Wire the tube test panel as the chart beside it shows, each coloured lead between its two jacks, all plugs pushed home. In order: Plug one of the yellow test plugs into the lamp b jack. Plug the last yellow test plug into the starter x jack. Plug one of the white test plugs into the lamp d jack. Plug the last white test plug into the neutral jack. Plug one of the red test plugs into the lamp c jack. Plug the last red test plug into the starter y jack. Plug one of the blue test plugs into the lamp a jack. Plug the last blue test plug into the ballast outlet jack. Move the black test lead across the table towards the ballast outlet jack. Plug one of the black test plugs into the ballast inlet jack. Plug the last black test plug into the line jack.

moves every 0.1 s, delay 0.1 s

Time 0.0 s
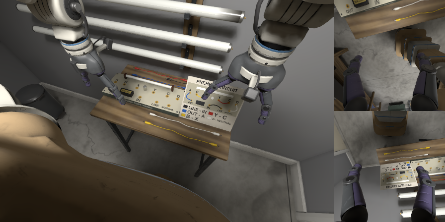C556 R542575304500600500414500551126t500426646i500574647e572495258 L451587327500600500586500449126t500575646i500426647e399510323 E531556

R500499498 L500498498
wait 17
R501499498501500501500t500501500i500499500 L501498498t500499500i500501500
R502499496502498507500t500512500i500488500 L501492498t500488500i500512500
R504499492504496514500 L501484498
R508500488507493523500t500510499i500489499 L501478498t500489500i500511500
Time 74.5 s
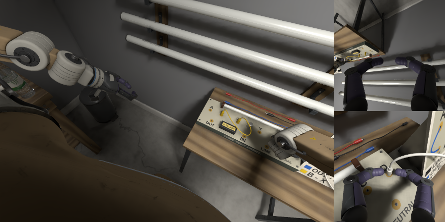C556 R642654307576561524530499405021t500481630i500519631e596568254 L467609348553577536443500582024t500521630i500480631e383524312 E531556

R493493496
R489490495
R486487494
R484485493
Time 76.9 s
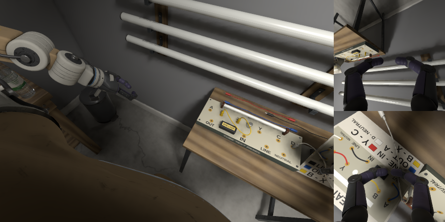C556 R657642278545588516411544510006t500488630i500511630e628560217 L467609348553577536443500582024t500521630i500480631e382524312 E531556

R520510472516535517500
R518510471515535516500
R516510470514534516500
R513509474511529514500
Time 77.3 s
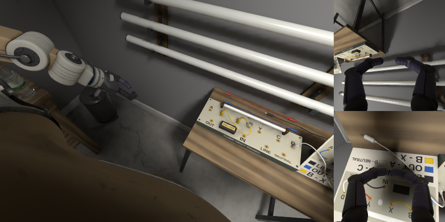C556 R664647267532593517422516560006t500488630i500511630e630561208 L467608348553577536443500582024t500521630i500480631e382524312 E531556

R509506480508521510500
R505503487505513506500
hold
R500499498501501501500
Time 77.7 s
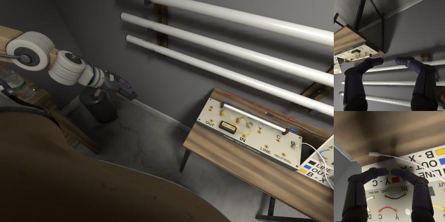C556 R668650261525595519440500580006t500488630i500511630e630562202 L467608348553577536443500582024t500521630i500480631e382525312 E531556

hold
R499499499
B500496500
B500485500
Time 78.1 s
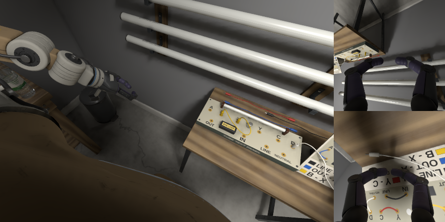C556 R668650260524595519440499580006t500488630i500511630e630562201 L467609348553577536443500582024t500521630i500480631e382525312 E531556

B500472500
B500467500
B500472500
B500485500
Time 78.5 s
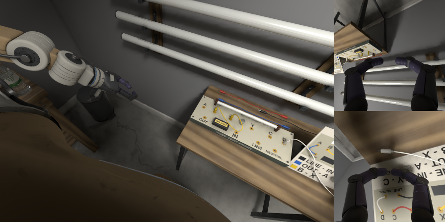C556 R668650260524595519440499580006t500488630i500511630e628562202 L467608348553577536444500583024t500521630i500480631e381525313 E531556

hold
hold
hold
hold
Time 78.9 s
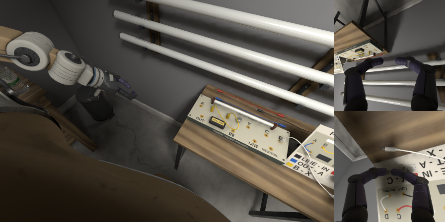C556 R668649261525595519440500580006t500488630i500511630e630562201 L467609348553577536443500582024t500521630i500480631e383524312 E531556

hold
hold
hold
hold
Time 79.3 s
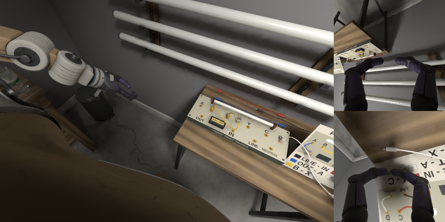C556 R668650261524595519440499580006t500488630i500511630e630562201 L467608348553577536443500582024t500521630i500480631e382525312 E531556

E492499
E471497
E441494
E407491
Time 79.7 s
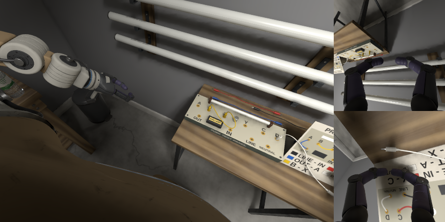C556 R666650269523595520436500577006t500488630i500511630e631562208 L461609346551577539439500579024t500521630i500480631e378525306 E528556

E376488
E354486
E341484
E339484
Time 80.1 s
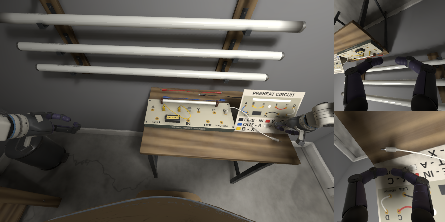C553 R628651344511595529407500536006t500488630i500511630e627563274 L411609312526577559408500540024t500521630i500480631e358525237 E499553

E349485
E368487
E396490
E432493
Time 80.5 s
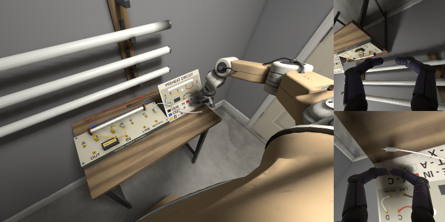C549 R539652396492595530403499475006t500488630i500511630e579564339 L381611244487577563402500479024t500521630i500480631e382527153 E463549

hold
hold
hold
hold
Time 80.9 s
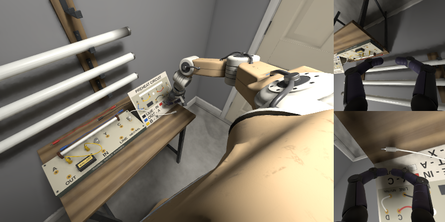C548 R510652400487595528409500459006t500488630i500511630e559564351 L381611223476577560407500463024t500521630i500480631e397527133 E453548

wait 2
R501500499
R500506499
R500514500500501500500
R500521500
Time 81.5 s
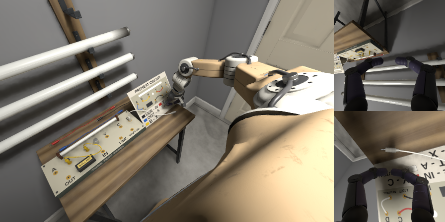C548 R509654400487595528409499458006t500488630i500511630e559565351 L381611223476577559407500462024t500521630i500480631e398527133 E453548

R499523500501501500500
R500522500
R500519500
R500514499
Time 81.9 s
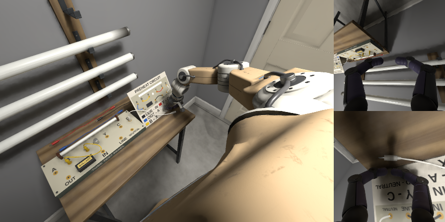C548 R509664401487595528409500460006t500488630i500511630e554570349 L381611223476577559407500462024t500521630i500480631e398527133 E453548

R501510498
R503504493500500500500
R506500489
R507498486
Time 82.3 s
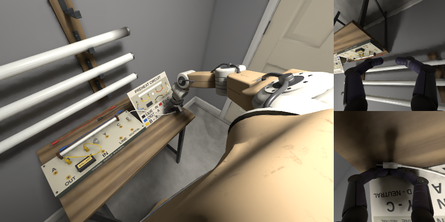C548 R510668399487595528408500460006t500488630i500511630e553572348 L381611223476577559407500462024t500521630i500480631e398527133 E453548

R507499484
R507499485
R506498487t500494500i500507500
R503490493t500493500i500508500
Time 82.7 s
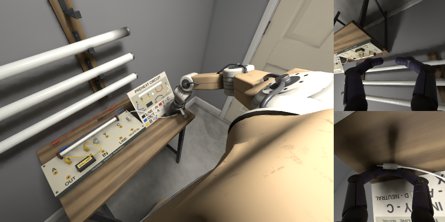C548 R512668394487595529408500460006t500488630i500511630e559572347 L381611223476577559407500462024t500521630i500480631e398527133 E453548

R501483498500501500500
R499483500501507500500t500497500
R500490499503513499500
R500493497505520498500
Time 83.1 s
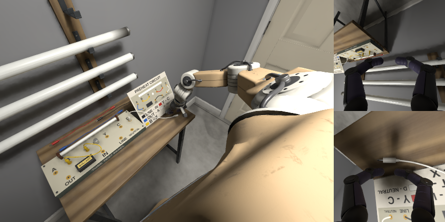C548 R512663393489595530406501466020t500481630i500518630e562570348 L381611223476577559407500462024t500521630i500480631e398527133 E453548

R500495495507525498500
R499495494508527498500
R499495495507528497500
R499494495507527497500
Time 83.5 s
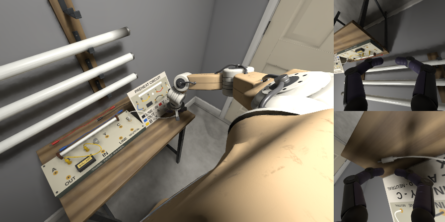C548 R513661391504591540400505499021t500481630i500518630e559573347 L381611223476577559407500462024t500521630i500480631e398527133 E453548

R500494495507528498500
R500495495508528497500
R500495496508528497500
R499495496507528497500
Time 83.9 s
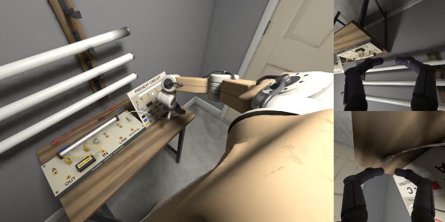C548 R513659390524587544408506538021t500481630i500518630e548577345 L381611223476577559407500462024t500521630i500480631e398527133 E453548

R500494497507528498500e457500494
R500495496507528497500
R500494496507527497500
R500495495506522498500
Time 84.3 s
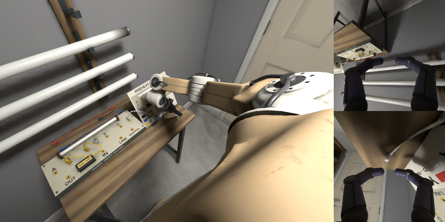C548 R513657389543582539430503571021t500481630i500518630e532578343 L381611223476577559407500462024t500521630i500480631e398527133 E453548

R501496496505516498500
R501497498503509499500
R501498499
hold
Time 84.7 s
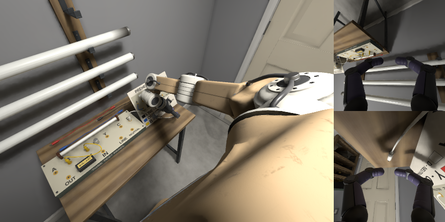C548 R513656388552579534445500584021t500481630i500518630e521576340 L381611223476577560407500462024t500521630i500480631e398527133 E453548

hold
hold
hold
R502498499
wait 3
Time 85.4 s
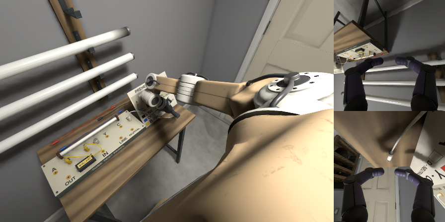C548 R513656388552579534445500584021t500481630i500518630e521576340 L381611223476577560407500462024t500521630i500480631e398527133 E453548

R504505501500495500500t500499500i500502500
R506512503500490500500
R507517504500488499500
R506518503500489499500t500499500
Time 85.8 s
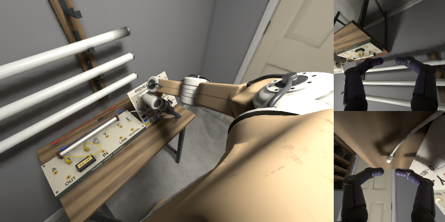C548 R514659389549578538438500579023t500480630i500520630e525578341 L381611223476577560407500462024t500521630i500480631e398527133 E453548

R505517502500493500500
R503514501
R502511501
R501508500
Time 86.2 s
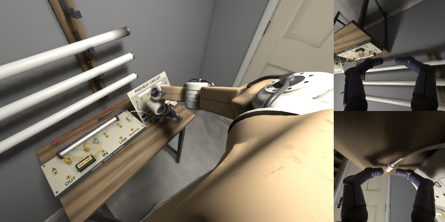C548 R516666390546578542432501573024t500479630i500520630e528581340 L381611223476577560407500462024t500521630i500480631e398527133 E453548

R501504500
Ri500500501
hold
Rt500505501i500496501
hold
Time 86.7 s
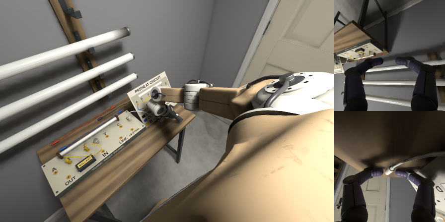C548 R516668391546578542432500573024t500479629i500520630e527582339 L381611223476577560407500462024t500521630i500480631e398527133 E453548

Ri500496501
Rt500502501i500496501
Rt500502500i500496500
Ri500495500
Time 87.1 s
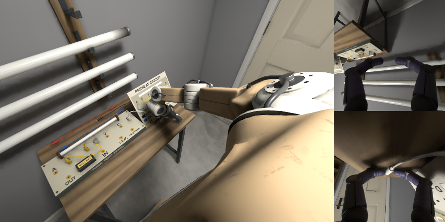C548 R515668391546578542432500573016t500484630i500516630e527582339 L381611223476577560407500462024t500521630i500480631e398527133 E453548

Rt500503500i500495500
Rt500503501
Rt500499500i500500501
Rt500500499i500497498
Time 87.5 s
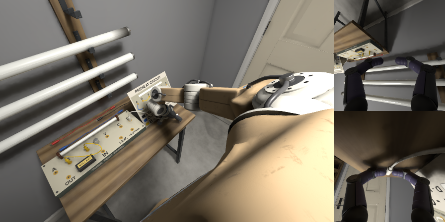C548 R516668391546578542432500573010t500486629i500512630e527582339 L381611223476577560407500462024t500521630i500480631e398527133 E453548

Rt500503498i500493496
Rt500504498
Rt500505499i500493498
hold
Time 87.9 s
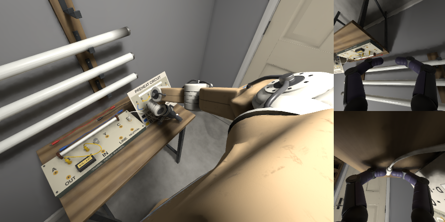C548 R516668391546578542432500573008t500486628i500511629e527582339 L381611223476577560407500462024t500521630i500480631e398527133 E453548

hold
Rt500505498i500493497
hold
R501499499t500507497i500490495
R500493498t500512494i500483490
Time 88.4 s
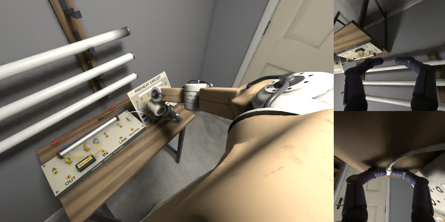C548 R516668391546578542432501573007t500487629i500511629e527582339 L381611223476577560407500462024t500521630i500480631e398527133 E453548

R498484497501501501500t500515491i500478486
R488476494502502503500t500514491i500480487
R476472491503504506500t500515490i500478485
R467469487504506508500t500516489i500477484
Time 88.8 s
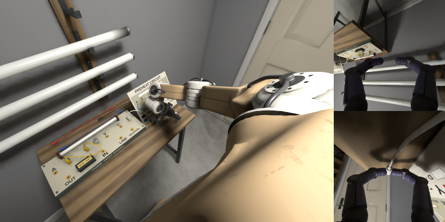C548 R512661389544579543433497574007t500487630i500510630e528581340 L381611223476577559407500462024t500521630i500480631e398527133 E453548

R464469485505506509500
R467472486505505509500e488509487
R474477489504505508500e494519481
R475477488504508509500e493524476
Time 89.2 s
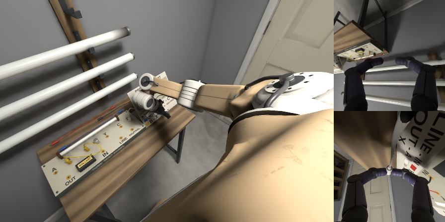C548 R498650384537581545440484578006t500488630i500511630e524581338 L381611223476577560407500462024t500521630i500480631e398527133 E453548

R469474486506510513500e489522473
R463471482508513518500e490522471
R459470479510516523500e495519474
R459473479510518527500e499514481
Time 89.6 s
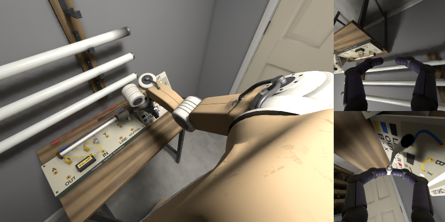C548 R484640378526584547458466584006t500488630i500511630e520590327 L381611223476577559407500462024t500521630i500480631e398527133 E453548

R461477480509520530500e502509488
R467484482508520531500e505507494
R472490485506520531500e510505499
R477496486505521532500
